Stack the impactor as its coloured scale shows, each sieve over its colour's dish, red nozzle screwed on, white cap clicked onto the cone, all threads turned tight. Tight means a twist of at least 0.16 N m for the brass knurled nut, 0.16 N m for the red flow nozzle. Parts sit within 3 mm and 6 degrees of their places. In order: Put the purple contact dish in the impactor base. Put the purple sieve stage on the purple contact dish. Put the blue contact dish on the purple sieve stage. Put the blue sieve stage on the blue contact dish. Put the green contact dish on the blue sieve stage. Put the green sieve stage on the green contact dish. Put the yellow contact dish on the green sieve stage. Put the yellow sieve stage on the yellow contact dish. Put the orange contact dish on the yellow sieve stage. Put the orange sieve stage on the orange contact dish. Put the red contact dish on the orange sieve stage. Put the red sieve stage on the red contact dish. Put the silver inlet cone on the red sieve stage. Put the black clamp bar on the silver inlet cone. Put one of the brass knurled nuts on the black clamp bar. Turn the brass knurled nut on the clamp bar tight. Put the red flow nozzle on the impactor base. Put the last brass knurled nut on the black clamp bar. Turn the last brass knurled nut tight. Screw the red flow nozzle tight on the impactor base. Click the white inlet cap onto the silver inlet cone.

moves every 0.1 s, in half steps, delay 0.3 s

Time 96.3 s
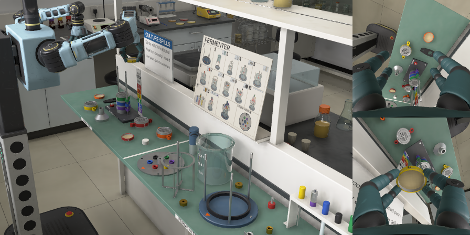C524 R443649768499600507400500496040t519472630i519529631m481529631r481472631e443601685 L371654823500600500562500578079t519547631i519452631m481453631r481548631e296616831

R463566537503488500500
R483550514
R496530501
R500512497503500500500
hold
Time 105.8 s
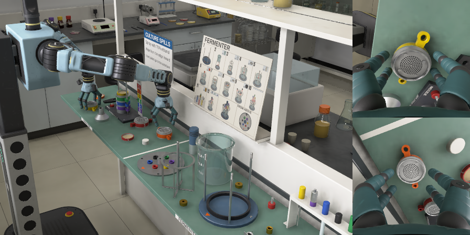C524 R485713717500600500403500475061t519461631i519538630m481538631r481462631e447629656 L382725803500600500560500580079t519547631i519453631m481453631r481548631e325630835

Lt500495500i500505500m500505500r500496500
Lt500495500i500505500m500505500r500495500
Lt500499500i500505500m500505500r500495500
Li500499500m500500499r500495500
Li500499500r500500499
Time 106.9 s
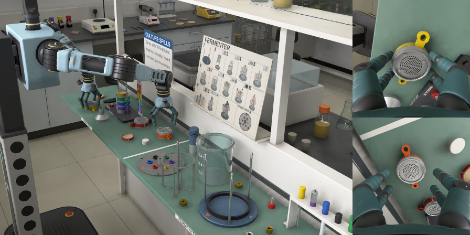C524 R485713718500600500403500475077t518454631i519547631m481547631r481453631e447629656 L382725803500600500560500580061t519538631i519461631m481462631r481538631e325629835

L561366445e554452497
L571360438e569452490
L573360435e578446484
L575360433
L573360432
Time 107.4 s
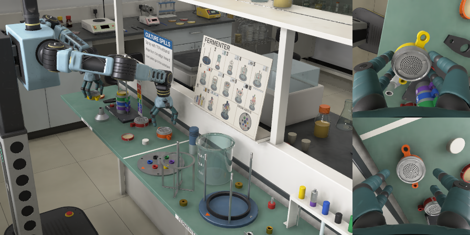C524 R485713718500600500403500475077t518454631i519547631m481547631r481453631e448629657 L389705797500600500560500580059t519538631i519462631m481463631r481538631e328623835

L572360433
L575360436
L585366443
L596378457
L606418487
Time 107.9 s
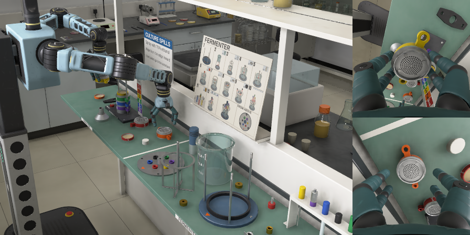C524 R485713717500600500403500475077t518454631i519547631m481547631r481453631e448628657 L405677784500600501560500580059t519538631i519462631m481463631r481538631e345611830

L609460518
L586500532
L558520532
L528522520
hold
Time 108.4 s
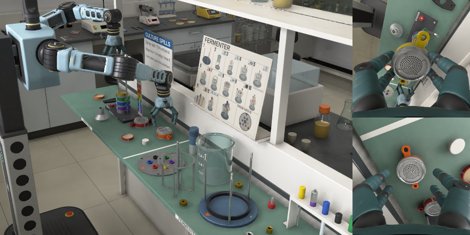C524 R485713717500600500403500475077t518454631i519547631m481547631r481453631e448628657 L425655778499600500560501580059t519538631i519462631m481463631r481538631e361603820

hold
hold
hold
hold
R497498500
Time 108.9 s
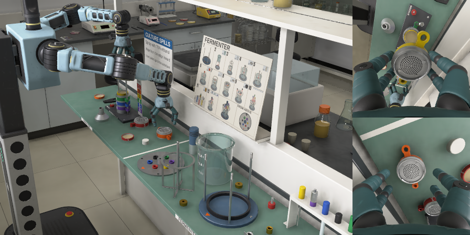C524 R485713717500600500403500475077t518454631i519547631m481547631r481453631e448628657 L433658782499600500560500580059t519538631i519462631m481463631r481538631e365605817

hold
L496498501
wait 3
L484504510500502500500
L475512517500504500500
L473524518e479506518
L479532513
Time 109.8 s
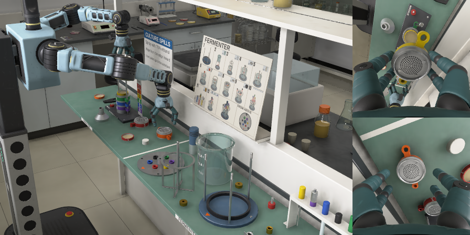C524 R485713717500600500403500475077t518454631i519547631m481547631r481453631e448628657 L433658782500600500560500580059t519538631i519462631m481463631r481538631e365605817

L487532507
L493530501
L497538500
L497550500
L497568500
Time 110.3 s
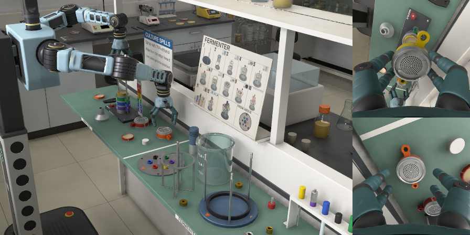C524 R485713717500600500403500475077t518454631i519547631m481547631r481453631e448628656 L429663785500600500562500579059t519538631i519462631m481463631r481538631e361607820

L494586500
L497596500
L497600500
L497596500
L496588499
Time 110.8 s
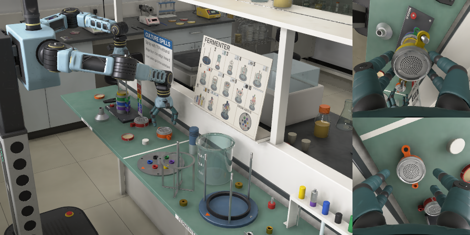C524 R485713717500600500403500475077t518454631i519547631m481547631r481453631e448628656 L429675785499600500562500579059t519538631i519462631m481463631r481538631e362612821

L496570499
L497548500
L497530500
L497520500
L497512500
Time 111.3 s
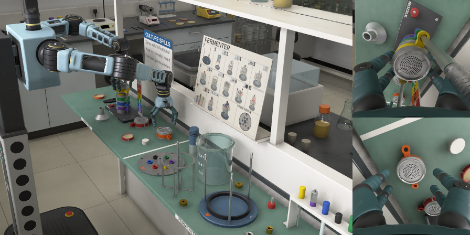C524 R485713717500600500403500475077t518454631i519547631m481547631r481453631e448628656 L429694785499600500562500579059t519537631i519462631m481463631r481538631e364620820

L497504500
hold
hold
hold
Lt500493499i500510499m500510499r500490499
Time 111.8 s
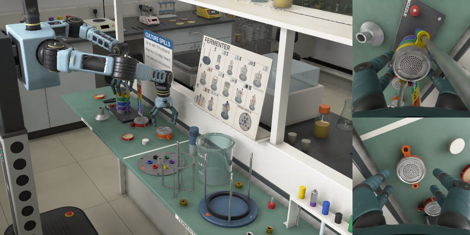C524 R485713717500600500403500475077t518454631i519547631m481547631r481453631e448628656 L429699785500600500562500579059t519537631i519462631m481463631r481538631e364623820

L497500500t500501500i500501500m500501500r500501500
Lt500502500i500498500m500498500r500502500
L497496500t500504500i500496500m500496500r500504500
L497482500t500508500i500491500m500491500r500508500
L496462501t499508500i500491500m500490500r500509500
L490430510t499505500i500495500m500494500r500505500
L482408524e470454521
L458408557500502500500e446454537
L435426588e415462551
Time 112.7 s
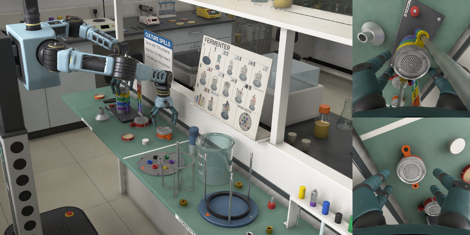C524 R485713717500600500403500475077t518454631i519547631m481547631r481453631e448628657 L429697785500600500562500579075t519546631i519454631m481455631r481545631e364622820

L414456615
L404488627
L404518630
L407544627499502501500
L413570619
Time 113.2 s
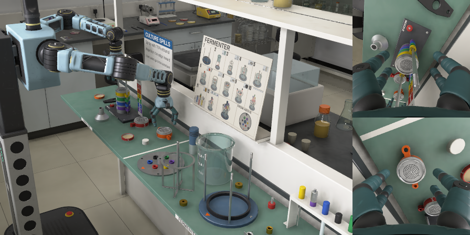C524 R485713717500600500403500475077t518454631i519547631m481547631r481453631e448628657 L421681797501600500562499578078t518547631i519453631m481453631r481547631e351614828

L415588610
L420598606
L422602601e445524504
L431600592e458526500
L438594579e477522500
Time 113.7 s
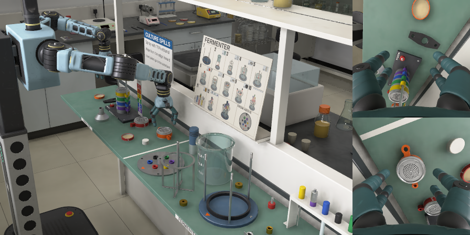C524 R485713717500600500403500475077t518454631i519547631m481547631r481453631e448628657 L402690823500600499563500578078t518547631i519453631m481453631r481547631e328618835

L455578557e484522499
L470558535503502500500e496516499
L486534517
hold
hold
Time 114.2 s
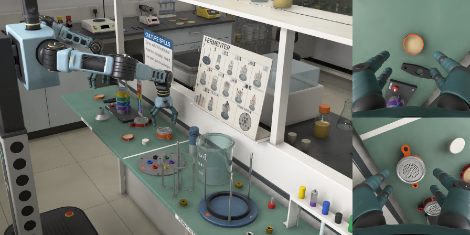C524 R484713718500600500403500475077t518454631i519547631m481547631r481453631e448628657 L389710841500600499563501578078t518547631i519453631m481453631r481547631e319624836

hold
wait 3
L501498496
hold
hold
hold
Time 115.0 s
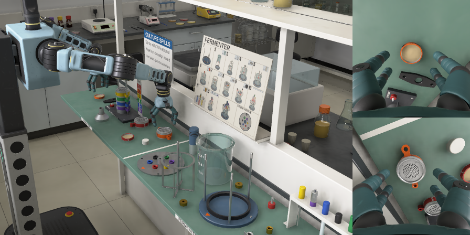C524 R485713718500600500403500475077t518454631i519547631m481547631r481453631e448628657 L387715843500600500564500577078t518547631i519453631m481453631r481547631e319625835

hold
Lt500494500i500505500m500505500r500495500
L497502497
L499506499t500494500i500505500m500505500r500495500
L499514499t500495500i500505500m500505500r500495500
L499526499i500505500m500505500r500495500
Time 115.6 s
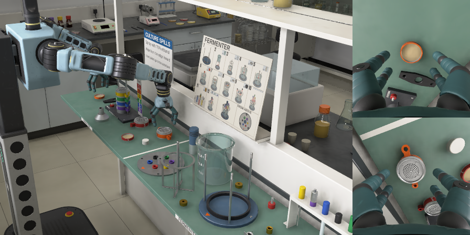C524 R485713718500600500403500475077t518454631i519547631m481547631r481453631e448628657 L387715843500600500564500577074t518545631i519455631m481454631r481545631e319625835

L499538499t500496500i500506500m500506500r500494500
L500544497t500499500i500502500m500503500r500498500
L499546499i500501500m500501500r500499500
L499538499
L499530499
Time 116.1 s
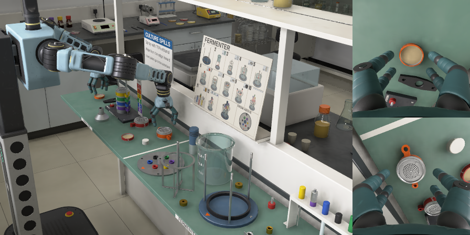C524 R485713718500600500403500475077t518454631i519547631m481547631r481453631e448628657 L387720843500600500564500577060t518538631i519462631m481462631r481538631e320626835

L499516499
hold
hold
hold
L499500499t500495500i500505500m500505500r500495500
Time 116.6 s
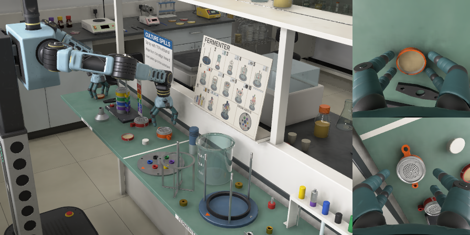C524 R485713718500600500403500475077t518454631i519547631m481547631r481453631e448628657 L387727843500600500564500577060t518538631i519462631m481462631r481538631e323630835

hold
L499502499t500495500i500505500m500505500r500495500
Lt500495500i500505500m500505500r500495500
Lt500495500i500505500m500505500r500495500
Lt500495500i500505500m500505500r500495500
Lt500501500i500505500m500501500r500495500
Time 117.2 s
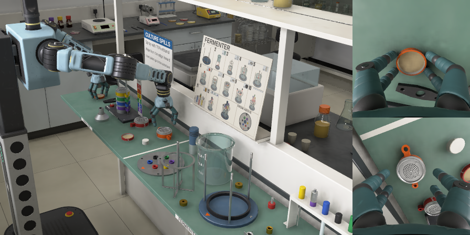C524 R485713718500600500403500475077t518454631i519547631m481547631r481453631e448628657 L387727843500600500564500577050t518533631i519467631m481467631r481533631e323630835

Lt500498499i500504499m500504499r500496499
Lt500493499i500511498m500512498r500489498
L499496499t500487497i500518495m500519495r500482495
L500482497t500486497i500520494m500521494r500480494
L503462494
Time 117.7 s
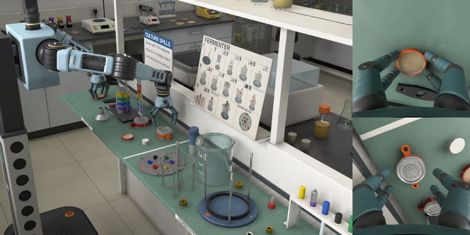C524 R485713718500600500403500475077t518454631i519547631m481547631r481453631e448628657 L387727843500600500564500577044t518530631i519470631m481470631r481530631e324630835

L510432484500498500500m500519495
L517404472
L530380456e493460504
L538366442e503458503
L544358433e514458503
